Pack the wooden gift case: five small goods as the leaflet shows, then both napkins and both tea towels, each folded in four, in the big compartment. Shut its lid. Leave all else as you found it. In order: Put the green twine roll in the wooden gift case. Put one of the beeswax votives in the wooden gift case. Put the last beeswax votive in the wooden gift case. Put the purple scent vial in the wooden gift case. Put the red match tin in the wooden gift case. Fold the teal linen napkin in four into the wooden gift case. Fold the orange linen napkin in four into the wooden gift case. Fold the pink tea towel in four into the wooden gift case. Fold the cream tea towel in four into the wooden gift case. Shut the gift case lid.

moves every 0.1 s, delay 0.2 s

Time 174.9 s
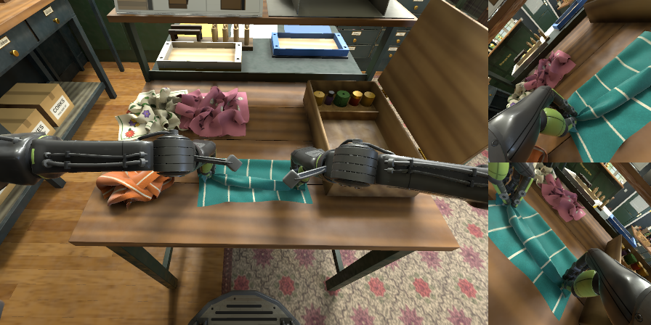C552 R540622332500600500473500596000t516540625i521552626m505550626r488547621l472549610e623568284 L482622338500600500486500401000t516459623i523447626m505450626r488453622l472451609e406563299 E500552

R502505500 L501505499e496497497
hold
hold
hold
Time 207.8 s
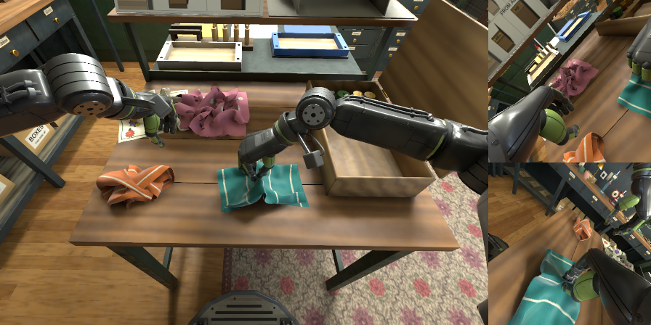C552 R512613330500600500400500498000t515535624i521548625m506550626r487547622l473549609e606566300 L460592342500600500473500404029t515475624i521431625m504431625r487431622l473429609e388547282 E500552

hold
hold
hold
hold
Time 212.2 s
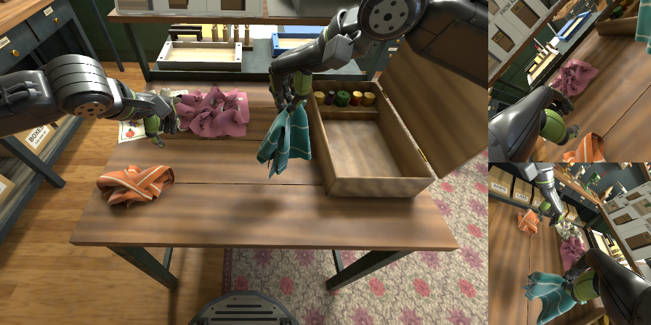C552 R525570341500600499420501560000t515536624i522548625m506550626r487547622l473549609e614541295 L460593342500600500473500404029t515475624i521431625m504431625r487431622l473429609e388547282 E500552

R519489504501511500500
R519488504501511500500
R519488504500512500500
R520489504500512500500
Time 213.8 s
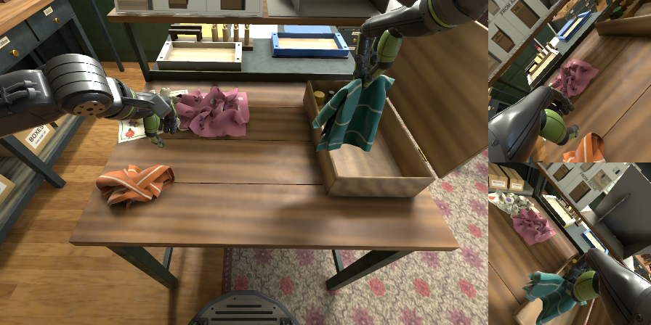C552 R561557347500600500470500596000t515536624i522548625m506550626r487547622l473549609e628537278 L459592342500600500473500404029t515475624i521431625m504431625r487431622l473429609e388547282 E500552

R528503498500510500500e503495493
R528503499500510500500e502497495
R526506499500510500500
R524509498500511500500
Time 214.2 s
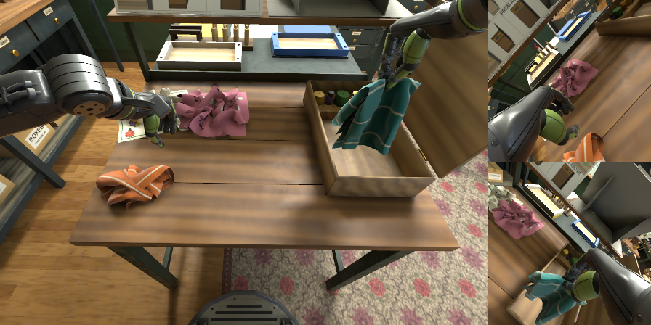C552 R573557347499600500485500599000t515536624i522548625m506550626r487547622l473549609e632537272 L459592342500600500473500404029t515475624i521431625m504431625r487431622l473429609e388547282 E500552

R521514498500508500500
R518519498500505500500
R513524497
R509526497
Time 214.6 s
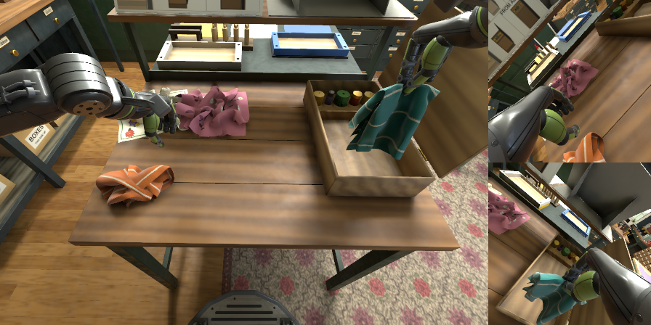C552 R582561346499600500499500600000t515536624i522548625m506550626r487547622l473549609e635540267 L459592342500600500473500404029t515475624i521431625m504431625r487431622l473429609e388547282 E500552

R506528497
R503528497
R502528497
R502526498
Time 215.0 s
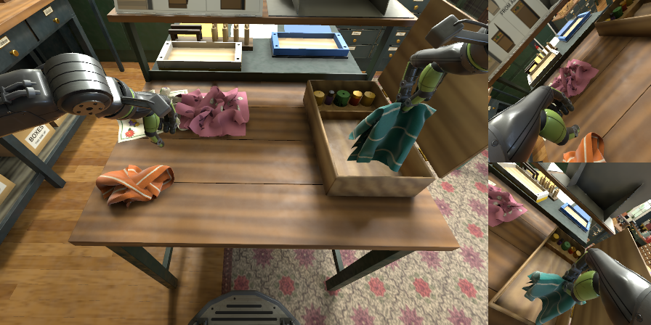C552 R586571346500600500501500600000t515536624i522548625m506550626r487547622l473549609e637544263 L459592342500600500473500404029t515475624i521431625m504431625r487431622l473429609e388547282 E500552

R502522498
R502516498
R502509498
hold
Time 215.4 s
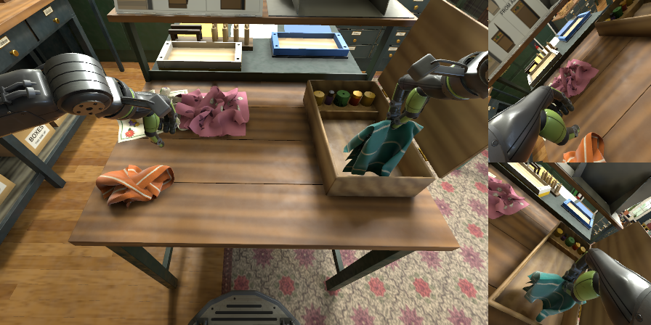C552 R587582345500600500501500600000t515536624i522548625m506550626r487547622l473549609e638546260 L459592342500600500473500404029t515475624i521431625m504431625r487431622l473429609e388547282 E500552

hold
hold
hold
hold
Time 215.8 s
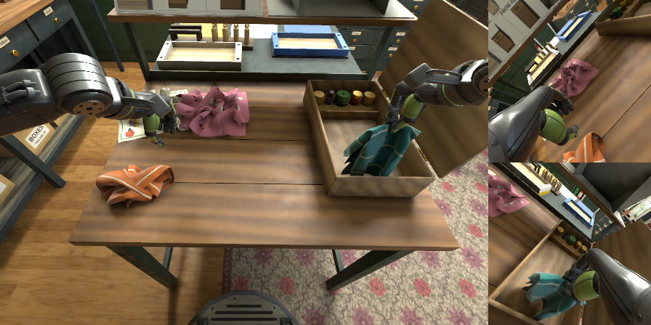C552 R587584345500600500501500600000t515536624i522548625m506550626r487547622l473549609e638547260 L459592342500600500473500404029t515475624i521431625m504431625r487431622l473429609e388547282 E500552

hold
hold
hold
hold
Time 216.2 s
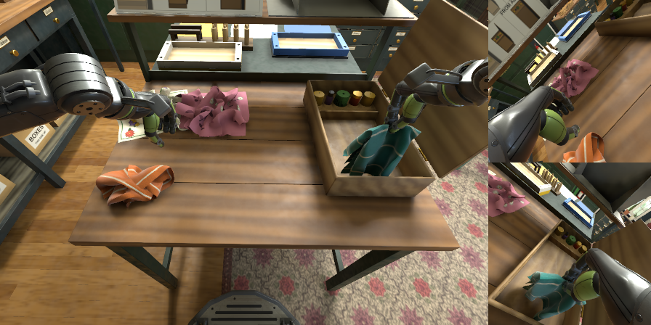C552 R587584345500600500501500600000t515536624i522548625m506550626r487547622l473549609e638547260 L459592342500600500473500404029t515475624i521431625m504431625r487431622l473429609e388547282 E500552

hold
hold
hold
hold
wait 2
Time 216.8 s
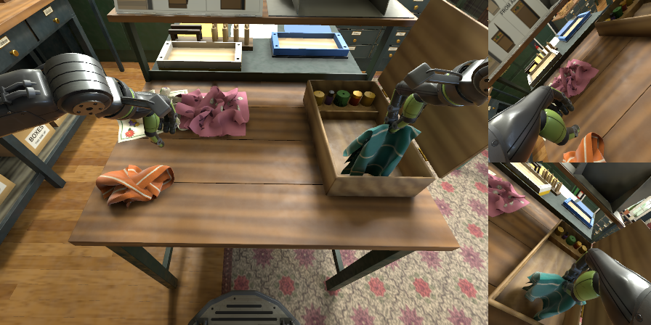C552 R587584345500600500501500600000t515536624i522548625m506550626r487547622l473549609e638547260 L459592342500600500473500404029t515475624i521431625m504431625r487431622l473429609e388547282 E500552

hold
R501504502
R501506505
R501509508
R502511510
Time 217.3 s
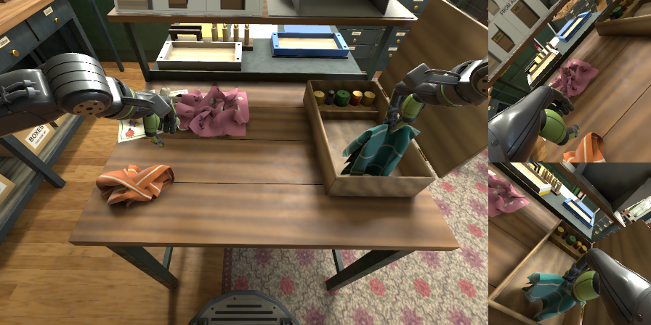C552 R587584345500600500501500600000t515536624i522548625m506550626r487547622l473549609e638547260 L459592342500600500473500404029t515475624i521431625m504431625r487431622l473429609e388547282 E500552

R502512511
R502511511
R501511511e493497516
R501512511
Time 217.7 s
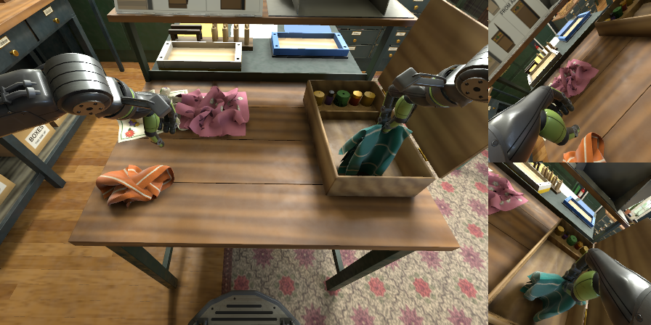C552 R587589350500600500501500600000t515536624i522548625m506550626r487547622l473549609e637548263 L459592342500600500473500404029t515475624i521431625m504431625r487431622l473429609e388547282 E500552

R501511511
R501512511
R502511511
R501511511
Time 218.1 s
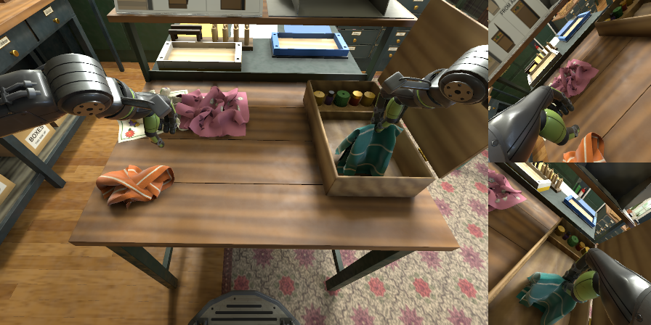C552 R587593355500600500501500600000t515536624i522548625m506550626r487547622l473549609e635548267 L459592342500600500473500404029t515475624i521431625m504431625r487431622l473429609e388547282 E500552

R501511511
R501511512
R502511511
R502511511
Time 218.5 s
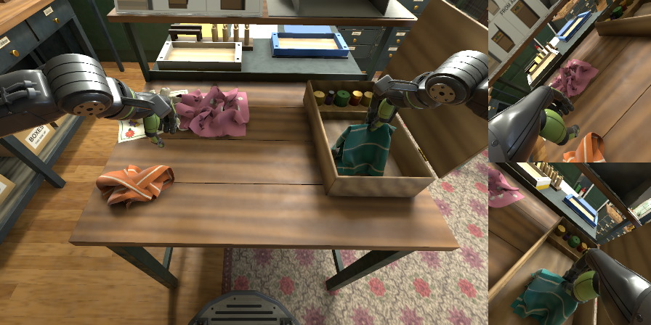C552 R587598360499600500501500600000t515536624i522548625m506550626r487547622l473549609e633550271 L459592342500600500473500404029t515475624i521431625m504431625r487431622l473429609e388547282 E500552

R501511512
R501512512
R501511512
R502511511
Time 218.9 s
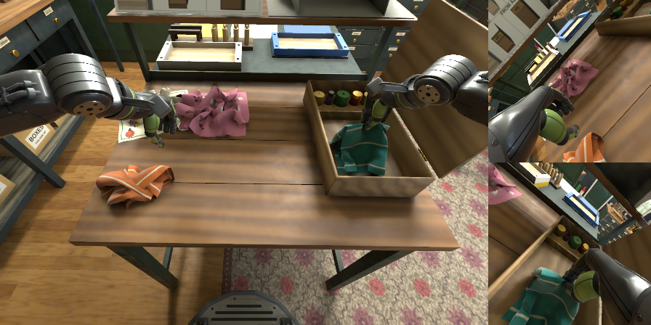C552 R587602366500600500501500600000t515536624i522548625m506550626r487547622l473549609e631551275 L459592342500600500473500404029t515475624i521431625m504431625r487431622l473429609e388547282 E500552

R501511511
R501511511
R501510512
R502511512
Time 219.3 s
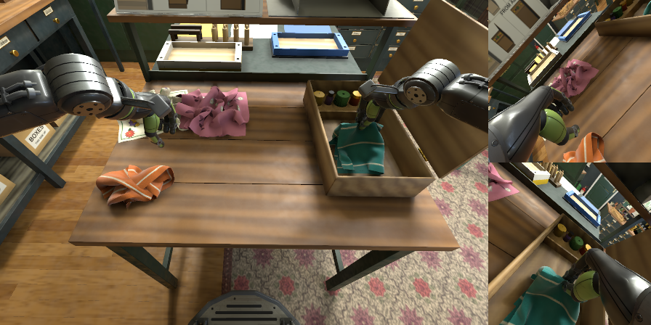C552 R587607371500600500501500600000t515536624i522548625m506550626r487547622l473549609e629553279 L459592342500600500473500404029t515475624i521431625m504431625r487431622l473429609e388547282 E500552

R501511512
R501511511e489499515
R501510512
R502510512
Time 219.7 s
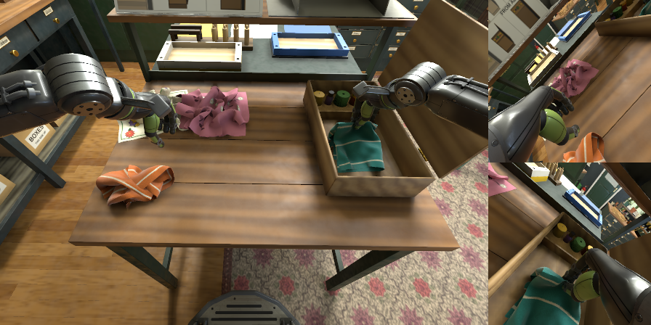C552 R587611376499600500501500600000t515536624i522548625m506550626r487547622l473549609e626555283 L459592342500600500473500404029t515475624i521431625m504431625r487431622l473429609e388547282 E500552

R502511512
R502510511
R501508509
R501506506
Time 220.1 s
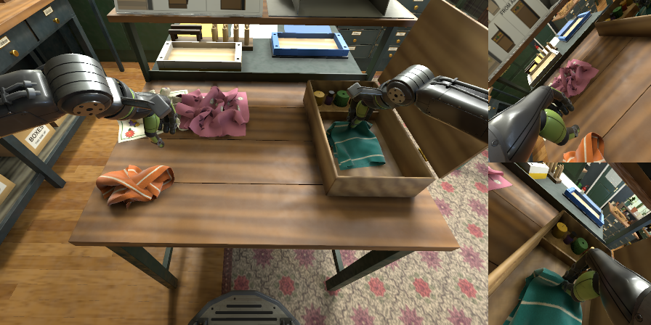C552 R588615382500600500501500600000t515536624i522548625m506550626r487547622l473549609e622556287 L459592342500600500473500404029t515475624i521431625m504431625r487431622l473429609e388547282 E500552

R501504503
hold
hold
hold
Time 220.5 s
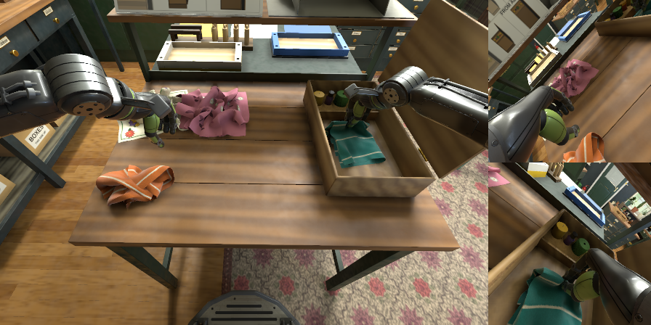C552 R588617384500600500501500600000t515536624i522548625m506550626r487547622l473549609e620557290 L459592342500600500473500404029t515475624i521431625m504431625r487431622l473429609e388547282 E500552

hold
R501503501
R501506502
R501508503
R501508502
R501505501
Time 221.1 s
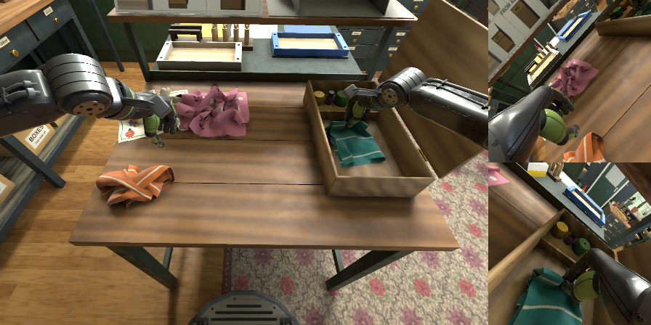C552 R588618385500600500501500600000t515536624i522548625m506550626r487547622l473549609e620558290 L459592342500600500473500404029t515475624i521431625m504431625r487431622l473429609e388547282 E500552

hold
hold
hold
hold
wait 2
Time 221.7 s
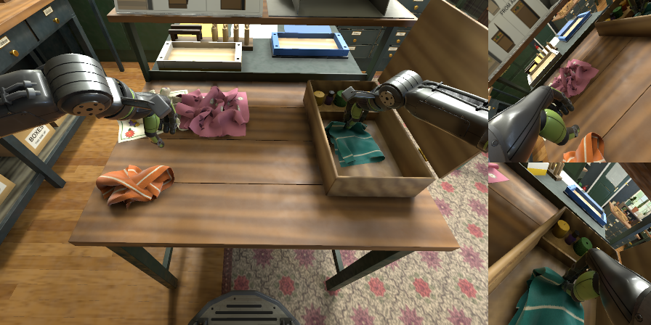C552 R588620385500600500501500600000t515536624i522548625m506550626r487547622l473549609e619559291 L459592342500600500473500404029t515475624i521431625m504431625r487431622l473429609e388547282 E500552

hold
R501500500500501500500t503527489i498486494m499492496r500501500l499502500
Rt502513495i499499499m499502498r500507500l499506501
Rt501497499i500513500m499512499r499517500l499514501
Rt501491501i501517501m500517500r500514500l500516500
Rt501488501i501517500m499515501r501507499l500510500
Rt500492501i500510500m500507501r501506500l501506499
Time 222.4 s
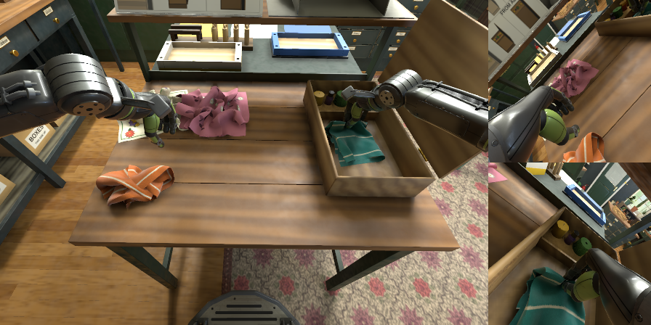C552 R588620386500600500502500600000t514537623i520552626m504553625r487555622l472556610e619559291 L459592342500600500473500404029t515475624i521431625m504431625r487431622l473429609e388547282 E500552

Ri500503499m500502500l501504499
hold
Ri500499500l500502500
Rt500501500
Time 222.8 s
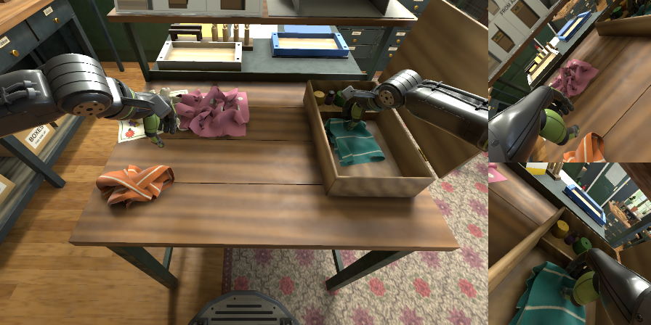C552 R588620386500600500502500600026t515526624i521568625m504567626r488566622l472568609e619559291 L459592342500600500473500404029t515475624i521431625m504431625r487431622l473429609e388547282 E500552

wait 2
R501497499t500495500i500505500m500505500r500506500l500505500
R501491499
R501485498
R501482496t500498500i500502500
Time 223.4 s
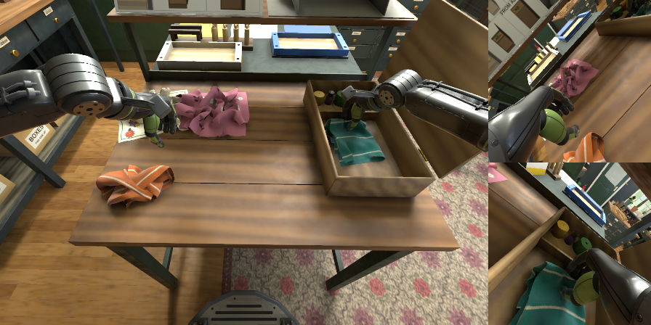C552 R587620385500600500502500600027t515526625i521568626m504568625r488568622l472571609e619558291 L459592342500600500473500404029t515475624i521431625m504431625r487431622l473429609e388547282 E500552

R502483490
R502487485
R503492481
R503495479
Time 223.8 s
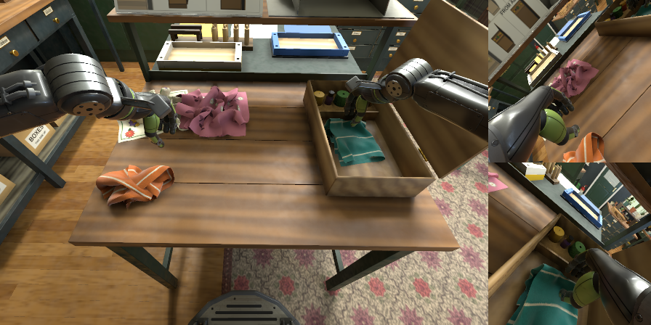C552 R588612384500600500502500600036t515522625i521572626m504572625r488573622l472574609e621556289 L459592342500600500473500404029t515475624i521431625m504431625r487431622l473429609e388547282 E500552

R503496478e508492491
R502497478
R502499478
R503502478499499500500
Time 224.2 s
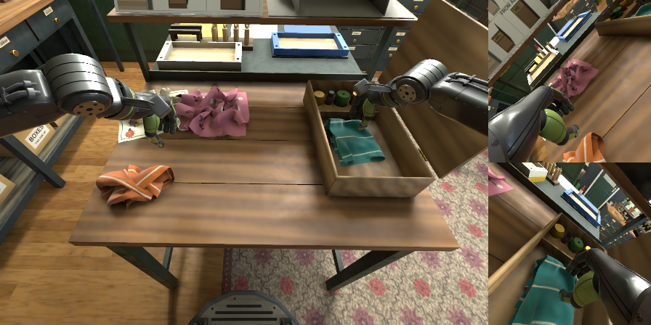C552 R588609375500600500502500600036t515521625i521572626m504572625r488573622l472574609e626554282 L459592342500600500473500404029t515475624i521431625m504431625r487431622l473429609e388547282 E500552

R503505479499496500500
R502510480499493500500
R502513481499492500500
R503513482499493500500
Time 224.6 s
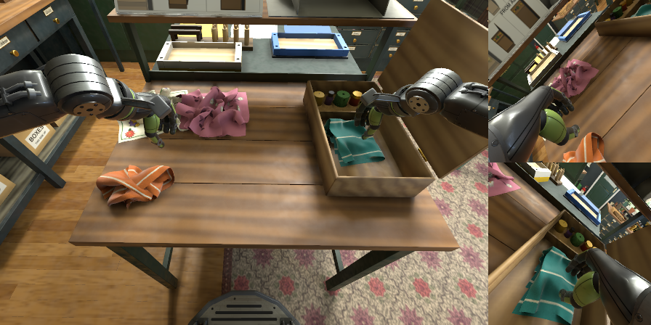C552 R589609366500600500500500600036t515521625i521572626m504572625r488573622l472574609e631553276 L459592342500600500473500404029t515475624i521431625m504431625r487431622l473429609e388547282 E500552

R503511486500495500500
R502509490500496500500
R501505495
R501502498
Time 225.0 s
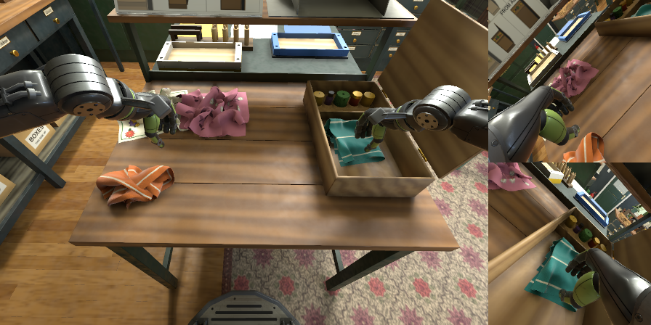C552 R589614359501600499490501599036t515521625i521572626m504572625r488573622l472574609e634554270 L459592342500600500473500404029t515475624i521431625m504431625r487431622l473429609e388547282 E500552

R501501499
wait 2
R502502500500499500500
R502504502
R502507503501499501500
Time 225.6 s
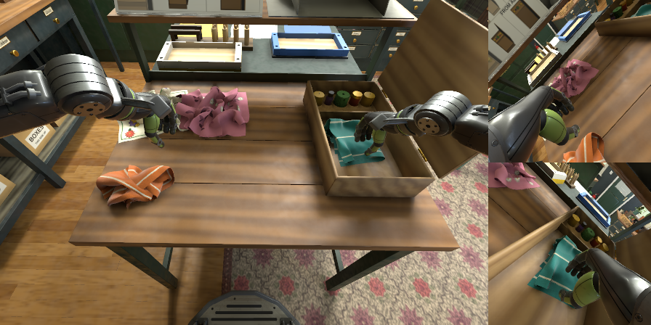C552 R590615358501600499488501599036t515521625i521572626m504572625r488573622l472574609e634554269 L459592342500600500473500404029t515475624i521431625m504431625r487431622l473429609e388547282 E500552

R501508503502499501500
R502509503502499501500
R502509503
R502509502
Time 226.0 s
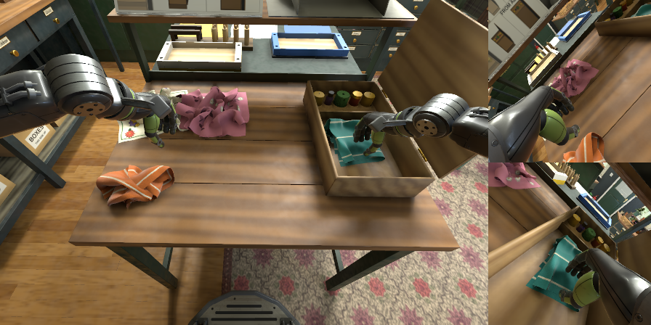C552 R590617359500600500486500599036t515521625i521572626m504572625r488573622l472574609e634555269 L459592342500600500473500404029t515475624i521431625m504431625r487431622l473429609e388547282 E500552

R501509500
R501508499
R501506499
hold
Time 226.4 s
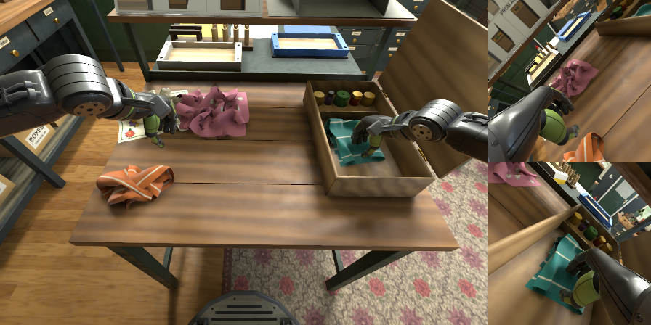C552 R590621360500600501486499599036t515521625i521572626m504572625r488573622l472574609e633557270 L459592342500600500473500404029t515475624i521431625m504431625r487431622l473429609e388547282 E500552

hold
hold
R502502500
R502504500
R501505499
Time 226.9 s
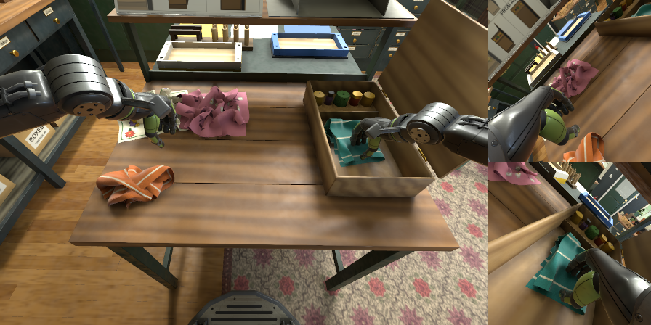C552 R590622360500600501486499599036t515521625i521572625m504572625r488573622l472574609e633557270 L459592342500600500473500404029t515475624i521431625m504431625r487431622l473429609e388547282 E500552

R500505499
R501505499
R501505500
R501505499
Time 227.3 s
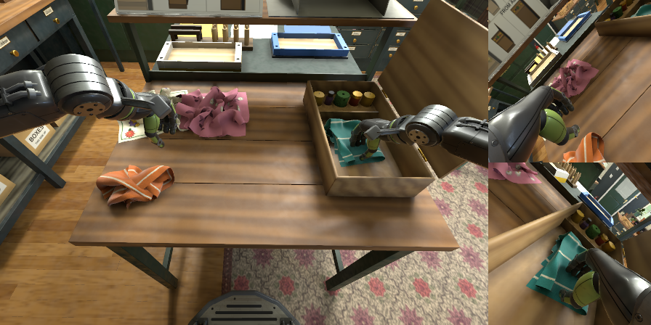C552 R590623360500600501486498599036t515522625i521572625m504572625r488573622l472574609e633557271 L459592342500600500473500404029t515475624i521431625m504431625r487431622l473429609e388547282 E500552

R501506499
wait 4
Rt500506500i500495500m500495500r500495500l500495500
R502505499499499500500
Ri500495500m500495500r500495500l500495500
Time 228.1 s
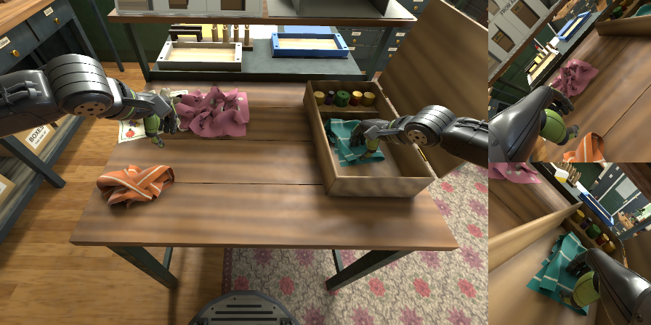C551 R590624360499600502486498599036t515521624i521572625m504572625r488573622l472574609e633558271 L459592342500600500473500404029t515475624i521431625m504431625r487431622l473429609e388548283 E500552

R502505499499500500500t500505500i500494500m500495500r500495500l500495500
Rt500505500i500494500m500495500r500495500l500495500
R501506498t500506500i500494500m500495500r500494500l500495500
R501506498t500506500i500493500m500495500r500494500l500495500
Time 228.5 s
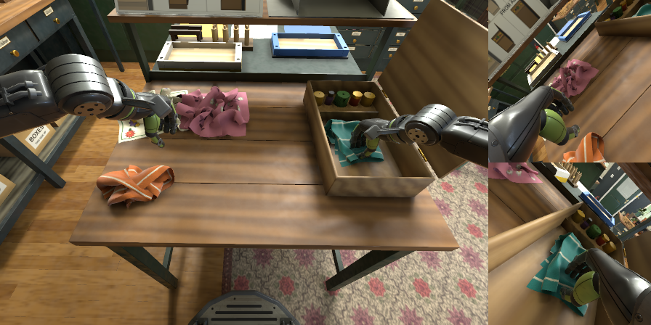C551 R590624361500600501485499599025t515526625i521566626m504565625r488565622l472567609e633558271 L459592342500600500473500404029t515475624i521431625m504431625r487431622l473429609e388548283 E500552

Rt500506500i500493500m500495500r500494500l500495500
Rt501507500i500492500m500495500r500494500l501495500
Rt500507500i500493499m500495500r500494500l501495500
Rt500507500i500497499m500494500r500494500l500495500
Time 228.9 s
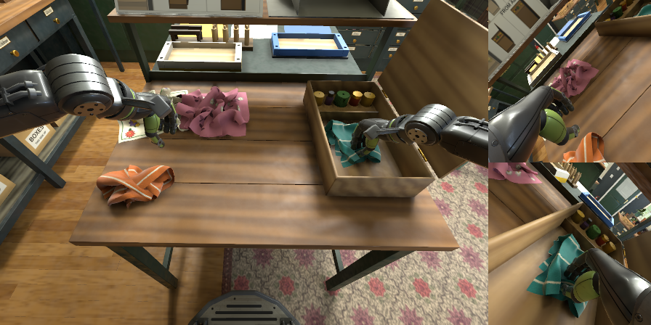C551 R590623361499600501485499599013t515532625i521561627m504559626r488558622l472561609e633558271 L459592342500600500473500404029t515475624i521431625m504431625r487431622l473429609e388547283 E500552

Rt500508499m500494500r500494499l500495500
Rt500508499m500494499r500494499l500495500
R502506498t500510497i500495499m500497498r500497499l500496500
Rt501521492i499489496m500495497r500498500l500497500
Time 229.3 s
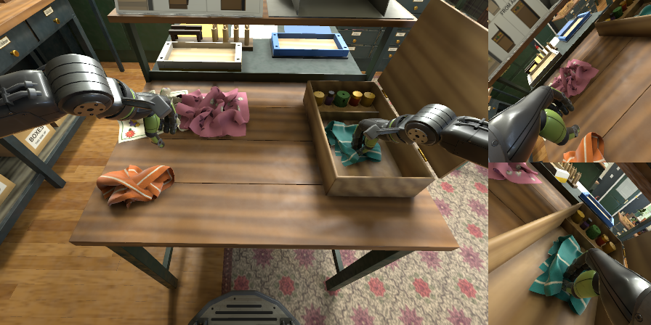C551 R590623361500600501485499599004t515537626i521557626m504555626r488551622l472554609e633558271 L459592342500600500473500404029t515475624i521431625m504431625r487431622l473429609e388547283 E500552

Rt503530486i499484494m501492496
Rt503531484i499485493m501490495
Rt503531485
hold
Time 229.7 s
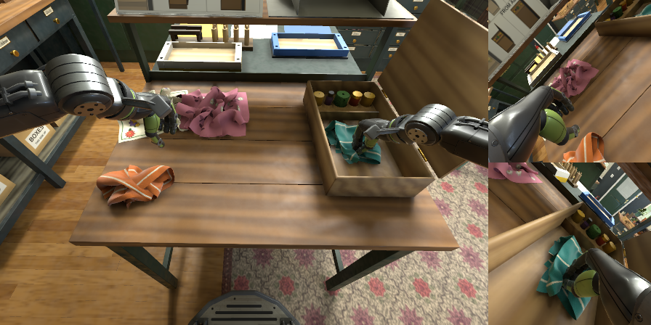C551 R590624361500600501485499599000t516541625i521554625m504554625r487549622l472551609e633558271 L459592342500600500473500404029t515475624i521431625m504431625r487431622l473429609e388548283 E500552

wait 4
R501504499
R501502499
R501498500
R502494500
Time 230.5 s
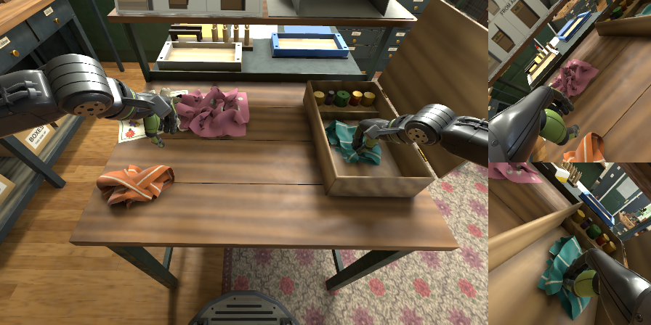C551 R590624360500600501485499599000t516542624i521554625m504553625r487549622l472550609e633558271 L459592342500600500473500404029t515475624i521431625m504431625r487431622l473429609e388548283 E500552

R501492501m500493497
R501491501
R501491501
R501491500
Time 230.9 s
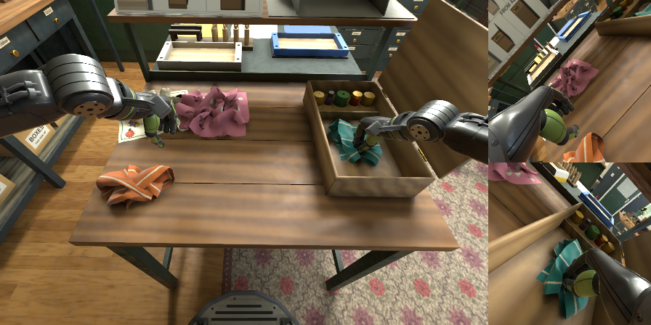C552 R590621361500600500486500599000t516543624i522555625m504552624r487549622l472550609e633557271 L459592342500600500473500404029t515475624i521431625m504431625r487431622l473429609e388547282 E500552

R501492500499500500500
R501492500
R501494501
R501495500
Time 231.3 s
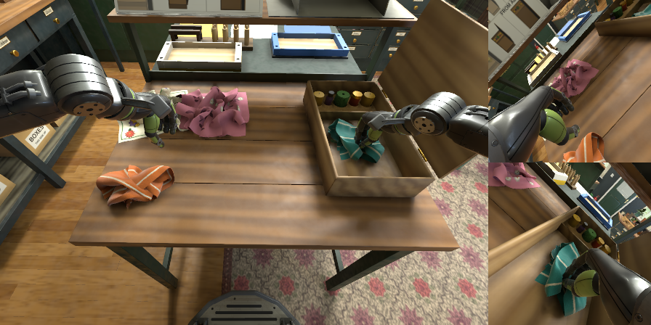C552 R590617361500600500485500599000t516543624i522555625m503551624r487549622l472550609e633556271 L459592342500600500473500404029t515475624i521431625m504431625r487431622l473429609e388547282 E500552

R501498500
hold
hold
hold
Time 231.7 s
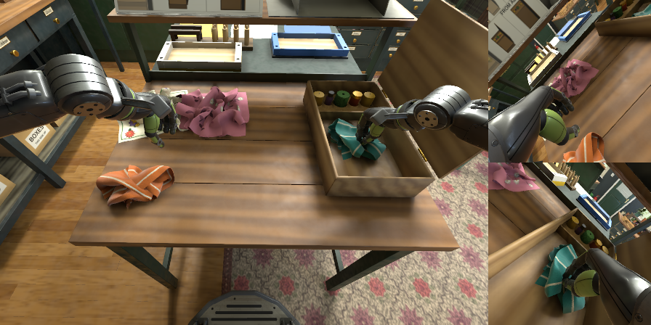C552 R590615361500600499485501599000t516543624i522555625m503551624r487549622l472550609e633555271 L459592342500600500473500404029t515475624i521431625m504431625r487431622l473429609e388547282 E500552

R501495499
R501487500
R500479500
R500474500
R500471500
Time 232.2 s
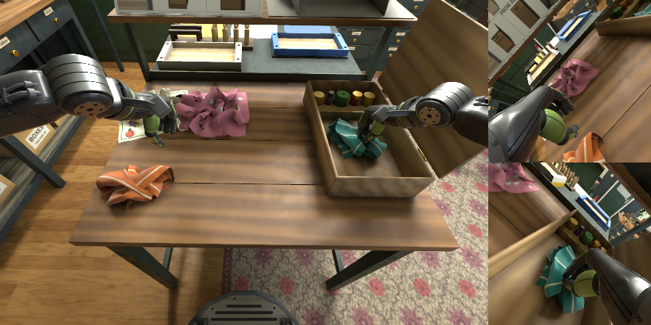C552 R590612362500600499485501599000t516543624i522555625m503551624r487549622l472550609e633554271 L459592342500600500473500404029t515475624i521431625m504431625r487431622l473429609e388547282 E500552

R500471500
R500471500
R500471501
R500471501e495487508
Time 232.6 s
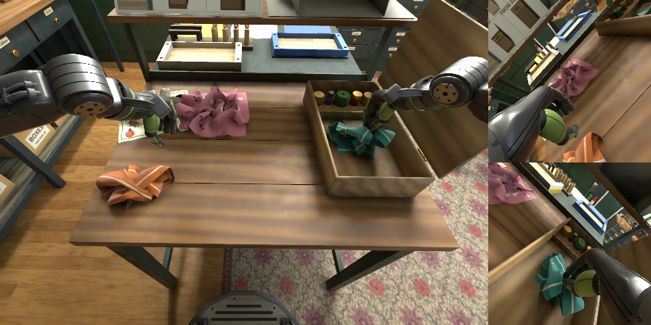C552 R589600362500600500486500599000t516543624i522555625m503551624r487549622l472550609e633552271 L459592342500600500473500404029t515475624i521431625m504431625r487431622l473429609e388547282 E500552

R499471500
R499471499
R499471499
R499471499501499500500
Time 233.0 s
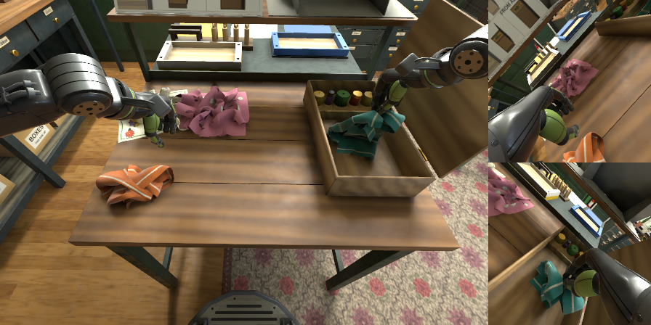C552 R589586362500600500486500599000t516543624i522555625m503551624r487549622l472550609e633547272 L459592342500600500473500404029t515475624i521431625m504431625r487431622l473429609e388547282 E500552

R498471499502499500500
R498471498503499501500
R498472497503498501500
R498471497503498501500
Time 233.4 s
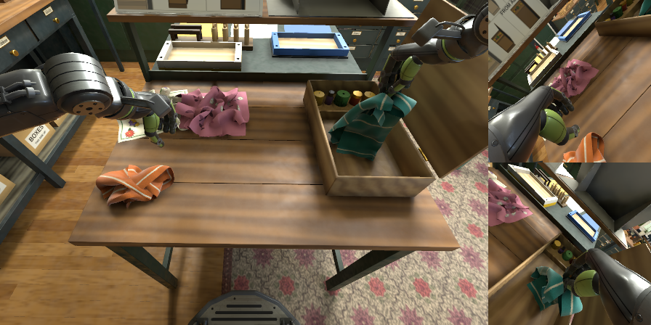C552 R588573363500600501485499599000t516543624i522555625m503551624r487549622l472550609e632544273 L459592342500600500473500404029t515475624i521431625m504431625r487431622l473429609e388547282 E500552

R497471497503498501500
R497471497503498500500e494485507
R497472497503498500500
R498471497503498501500
